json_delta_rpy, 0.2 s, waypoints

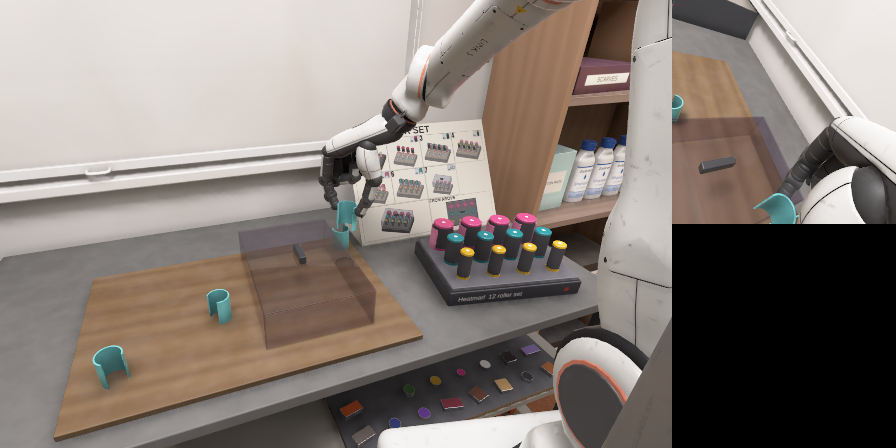R 609 157 189, 1 1 -100, 61 79 2, 20, tips 22 38 176, 22 95 178, 9 64 89, -14 60 80, -31 59 72. Base. Camera -115 283 540, 87 -12 -47, -13 -99 2

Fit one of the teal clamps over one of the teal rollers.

{"arm": {"position": {"x": 0.6, "y": -69.0, "z": -1.9}, "rotation": {"roll": -1.0, "pitch": 0.6, "yaw": 4.6}, "grip": 0.04, "thumb": {"thumb_x": 0.8, "thumb_y": 10.4, "thumb_z": -2.2}, "index": {"index_x": 1.9, "index_y": -9.7, "index_z": -2.8}, "middle": {"middle_x": 0.0, "middle_y": 0.1, "middle_z": 0.0}, "ring": {"ring_x": -0.6, "ring_y": -0.4, "ring_z": 0.5}, "little": {"little_x": 0.5, "little_y": 0.0, "little_z": -0.1}}}
